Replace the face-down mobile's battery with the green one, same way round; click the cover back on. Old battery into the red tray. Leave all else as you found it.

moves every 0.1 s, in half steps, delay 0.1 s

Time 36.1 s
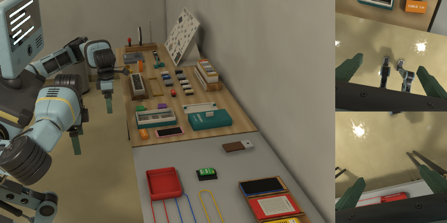C530 R419678510499600500487500599110e407640436 L432691600500600500513500401110e395649666

hold
E500510
E499535
E499569
E499600
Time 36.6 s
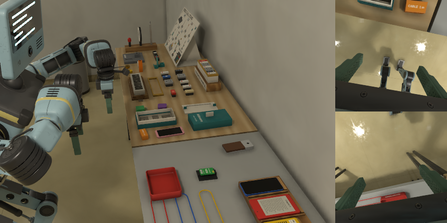C530 R419678510499600500487500599110e407640436 L432691600500600500513500401110e395649666

E498620
E498622
E498605
E499573
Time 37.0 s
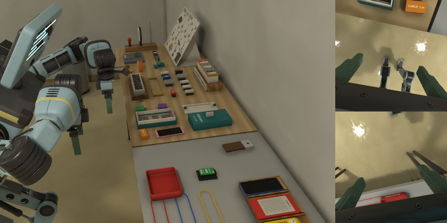C530 R419678510499600500487500599110e407640436 L432691600500600500513500401110e395649666

hold
hold
hold
hold
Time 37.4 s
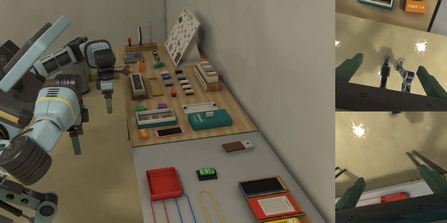C530 R419678510499600500487500599110e407640436 L432691600500600500513500401110e395649666

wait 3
B501499500
B502497501
B504494503
B506491505
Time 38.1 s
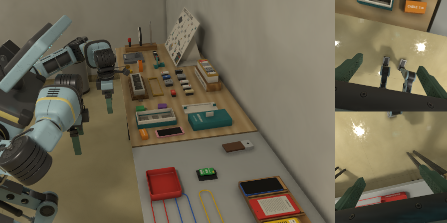C530 R420678509499600500486500599110e408640436 L432691600500600500514500401110e395649666

B508488506
B510485507
B512482509
B514480510
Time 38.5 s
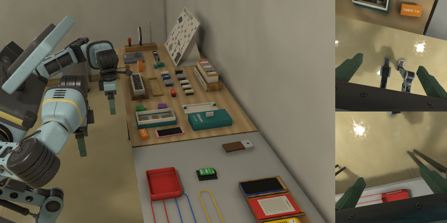C530 R425678506499600500484500599110e414640433 L436691597500600500515500401110e397649663

B515477512
B517475513
B519473514
B520470514
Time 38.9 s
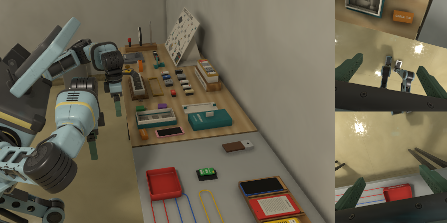C530 R433678502499600500481500598110e425640428 L441691593500600500519500402110e401649657

B521468515
B523467517
B524465518
B525464518
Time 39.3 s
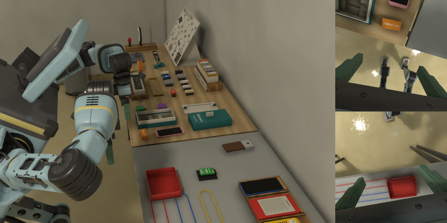C530 R448678494499600500476500597110e442640421 L451691585500600500524500403110e407649649

B526463518
B527462519
B527461520
B527461520
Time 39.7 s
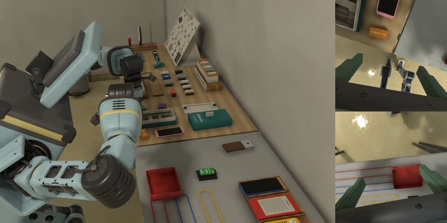C530 R462678488499600500472500596110e462640414 L461691579500600500528500404110e414649639

B527461520
B527460520
B527460519
B527461519
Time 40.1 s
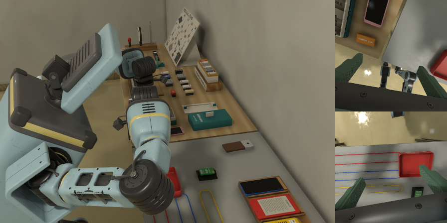C530 R482678481499600500465500594110e484640408 L475691572500600500535500406110e423649630

B526462519
B526463519
B525464518
B524465518
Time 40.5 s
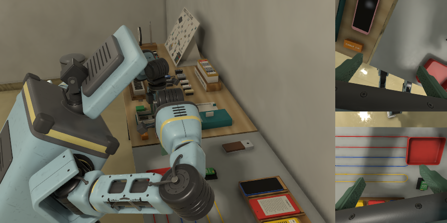C530 R499678476499600500460500592110e506640403 L487691566500600500540500408110e432649621

B523466517
B522468516
B521470515
B519472514
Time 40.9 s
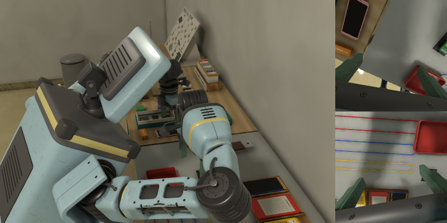C530 R513678473499600500456500590110e525640399 L496691562500600500544500410110e440649614

B517474513
B516477511
B514479510
B512482509
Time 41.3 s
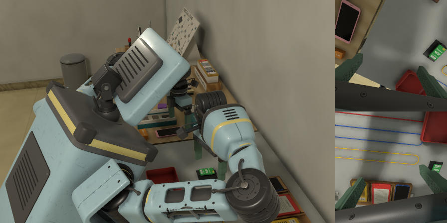C530 R526678470499600500452500588110e540640398 L506691559500600500548500412110e447649608

B510485508
B509487506
B507490505
B505493504
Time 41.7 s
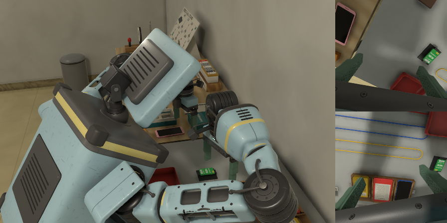C530 R533678469499600499450500587110e549640397 L511691557500600500550500413110e451649605

hold
hold
hold
R511508528505514510460
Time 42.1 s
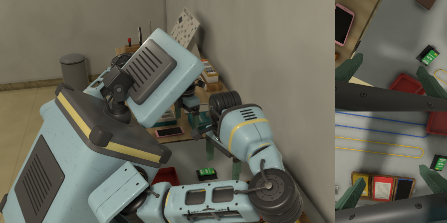C530 R534678469499600499450500586110e552640397 L511691557500600500550500414110e452649604

R523518558509530521460
R536528586512544530460
R542530605514552537460e522526551
R547532615517556540460e520528554
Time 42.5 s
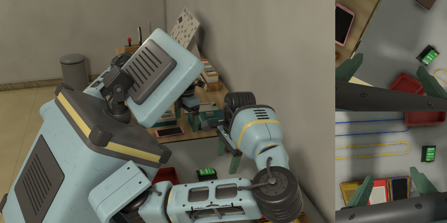C530 R539682483483598508473487595067e554643402 L511691557500600500550500414110e452649604

R548532618519560541460e519536552
R549532616519560541460e517540551
R550530617520560539469e515540552 L504502501500500500460
R553528620520560539500 L528508506500504500460
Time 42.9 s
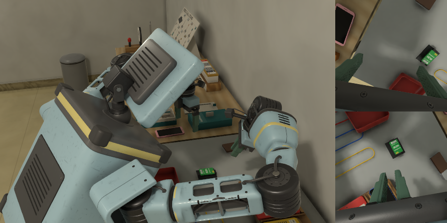C530 R550688508463587532521474594010e559650414 L511691557500600500550500414109e452649604

R554528620519560541500 L555518512500510500460
R555528621519560541500 L585526519500514500500
R556528619520560539500 L603532521500516500500
R558526620520558539500e496546563 L613534523500518500500e571514452
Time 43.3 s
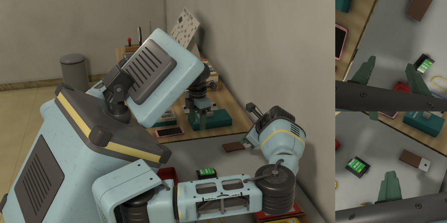C530 R561694534459569559566478572000e561661426 L525695560500600500543500410062e458652601

R557528617520558539500e493544566 L615536524503518499500
R551534609516556536500 L609536523503516499500
R544542600515552533500 L599540522501516498500
R528550585512536524500 L581546517501514498500
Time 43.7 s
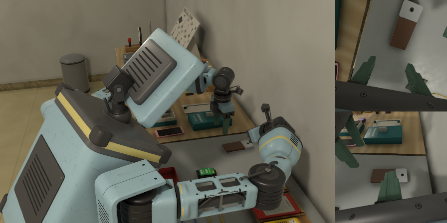C530 R573701557471551581593494537000e559671441 L549702565499600500532500405062e474656589

R510562566 L559558513501510498500
R498556544 L533554508501506498500
R495540526 L512540502
R496520511 L502520501
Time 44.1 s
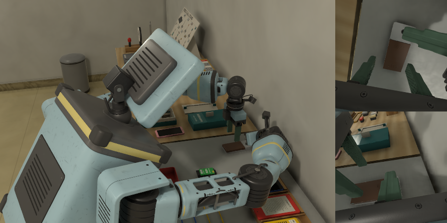C530 R575713570477546586597500526000e554681454 L560713567499600499526500403062e483662578

R499506504 L500508500
hold
hold
R499516491500502500500 L510508491
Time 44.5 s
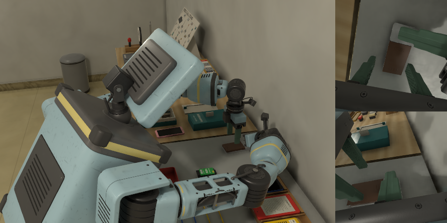C530 R575715571477546586597500526000e553682455 L560715567500600500525500403062e483664578

R500530483500504500500 L517518483500502500500
R501532485 L514530484
R502524494 L505536493e505512493
R497522501 L500532500
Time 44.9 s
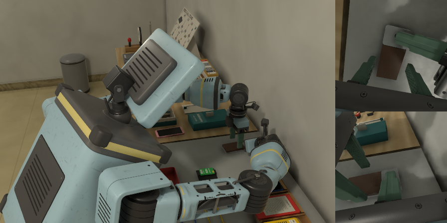C530 R575720568479545587597500524000e554685452 L562720565500600500525500403062e486666574

R498528499 L499522502
L502512501
hold
hold
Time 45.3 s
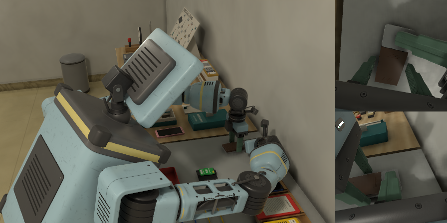C530 R575720569479543588597499524000e553686453 L562724564500600500525500403062e486667574

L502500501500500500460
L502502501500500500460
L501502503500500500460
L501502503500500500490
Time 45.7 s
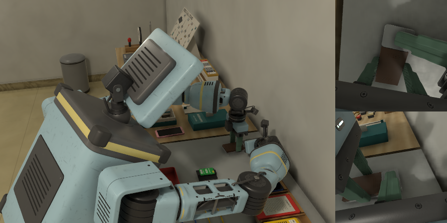C530 R575720569479543588597499524000e553686452 L562723564500600500525500403049e486667574

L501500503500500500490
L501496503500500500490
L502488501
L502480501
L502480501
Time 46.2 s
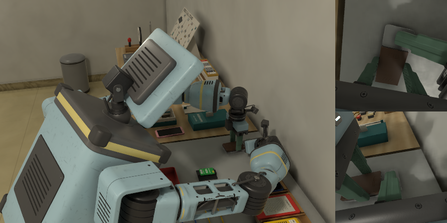C530 R575720569479543588597499524000e553686452 L562722564500600500525500403049e486667575

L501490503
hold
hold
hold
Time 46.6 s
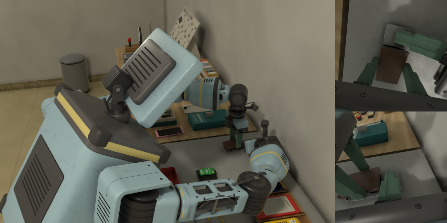C530 R575720569479543588597499524000e553686452 L562719565500600500525500403050e485666575

hold
L504502501
L506504502
hold
L504504501
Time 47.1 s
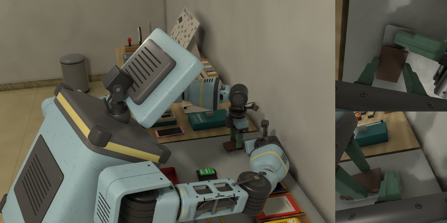C530 R575720569479543588597499524000e553686452 L562720565500600500525500403049e486666574

hold
hold
L482494497
L458488493
R498528499 L431490491e447490574
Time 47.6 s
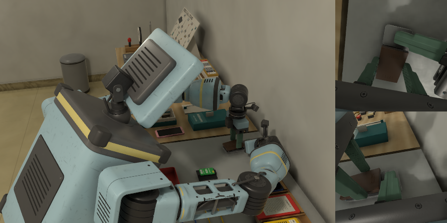C530 R575720569479543588597499524000e553686452 L561719564500600500525500403049e485665576

L415498488e440492576
L407504487499498502500e436494570
L404508483e437500562
L424520487e452506544
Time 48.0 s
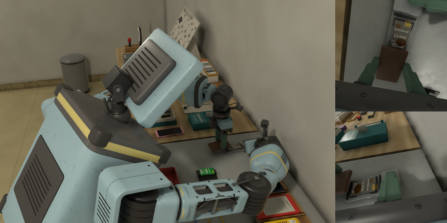C530 R575720569479543588597499524000e553686452 L544718562501600501525500403049e472664591

L460538494e472516524
L487540500
L497532501499500502513
L499520502
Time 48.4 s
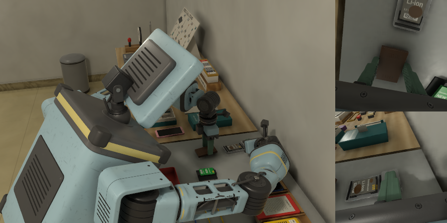C530 R575720569479543588597499524000e553687452 L533723560500600500526500403049e466666597

hold
hold
hold
hold
L504478501
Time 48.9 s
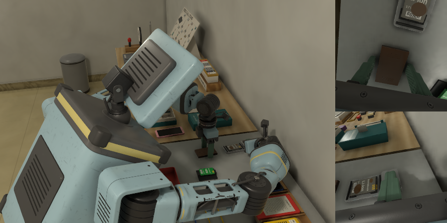C530 R575720569479543588597499524000e553687452 L532726560500600500526500403062e466667597

L509454503500500500481
L536446507
L567452510
L589472514e557482444
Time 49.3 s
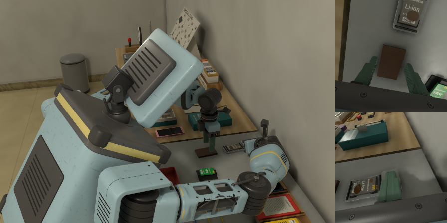C530 R575720569479543588597499524000e553687452 L535718560500600500526500403048e467664596

L596492517500502500500e564490432
L588504516
L570510513
L544514508
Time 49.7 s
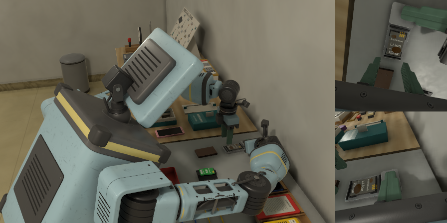C530 R575720569479543588597499524000e553686453 L554714563500600500525500403043e480662583

L523516506
hold
L504506501
hold
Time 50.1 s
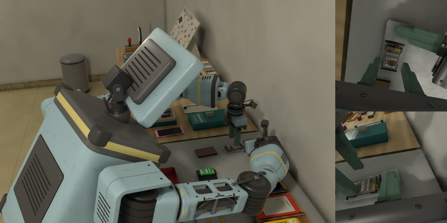C530 R575720569479543588597499524000e553686453 L560716564500600500525500403043e484664576

hold
L504516501
L504528501
L502532501
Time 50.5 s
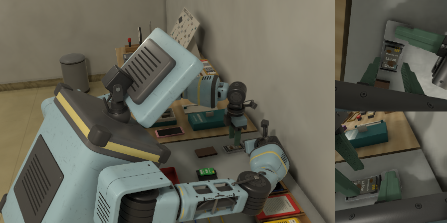C530 R575720569479543588597499524000e553686453 L560717564500600500525500403043e484664576

L502528501
L502526501
L502520501
hold
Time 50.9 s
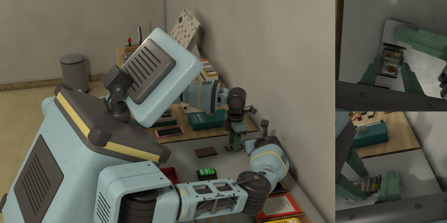C530 R575720569479543588597499524000e553686453 L560723564500600500525500403043e484667576

hold
L501502503500500500460
L501502503500500500460
L504502501500500500460
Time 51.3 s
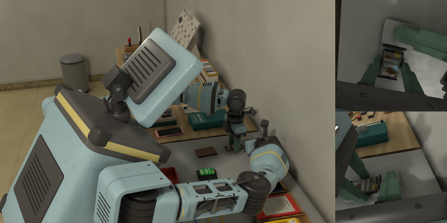C530 R575720569479543588597499524000e553686453 L560724564500600500525500403043e484668576

hold
L502502501
L502496501
L502488501
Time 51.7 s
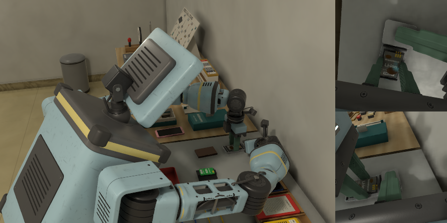C530 R575720569479543588597499524000e553686453 L560724564500600500525500403033e484668576

L502476501
L502470501
L501480503
hold
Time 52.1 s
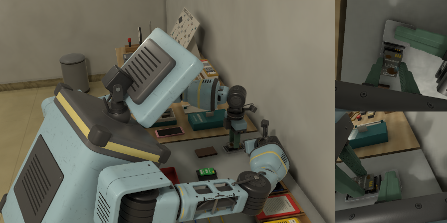C530 R575720569479543588597499524000e553686453 L560719564501600500525500403033e484666577

hold
hold
R499504497 L502472501
R498478493494500500540 L497444497e497466503
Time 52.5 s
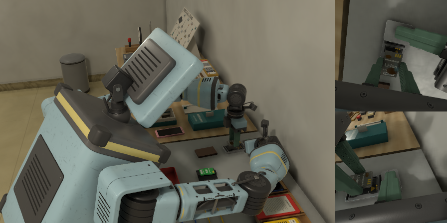C530 R575720569479543588597499524000e553686453 L560719564500600500525500403033e484665577

R496454475496500500540 L470440476e482462525
R494440453498500499540 L442452455e467470543
R492448429500500500540 L424468442e460480549
R490464411500500500540 L412486433e462488546
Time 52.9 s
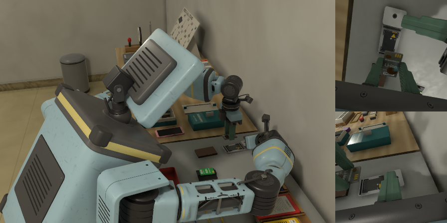C530 R574712563479546587597500524000e557680445 L554708559501600501525501403033e480659582

R489478398500500500540 L401500427e463496542
R486476394500498500540 L398500424497498501500e469494533
R487476393499498502530e499478389 L397500421
R487476393e491478392 L397500421
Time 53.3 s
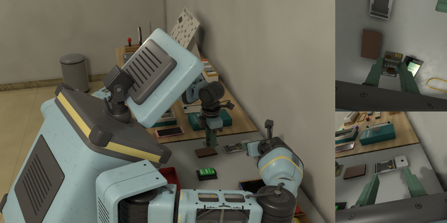C530 R571705540479546587597499523058e561674422 L531706542501600501525500403033e472656591

R487478391e483484396 L395500420
R487476391 L395500420
R487476393 L395500420
R488476395 L397500421
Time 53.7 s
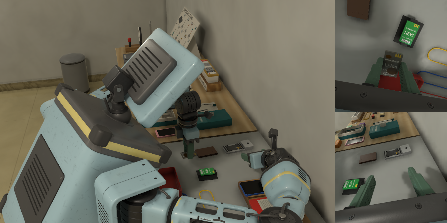C530 R569700519479546587597500523066e557670399 L512706528501600501526501403033e470655593

R489480404 L406508427e521488478
R490482417 L420522438
R493488440 L447532459
R498492461 L475534480497502501500
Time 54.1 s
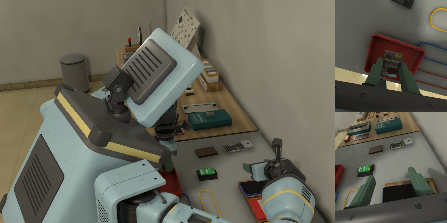C530 R566695497479546587597500524066e549669380 L490709512500600501525501403033e474653588

R499496480 L494526493
L500512500
hold
R500500500
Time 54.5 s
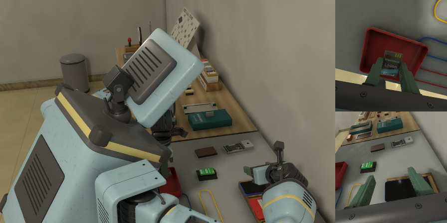C530 R565695493479546586597500524066e546669376 L489713511500600500525500403033e476656587

hold
hold
hold
L498498499
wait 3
L500520500
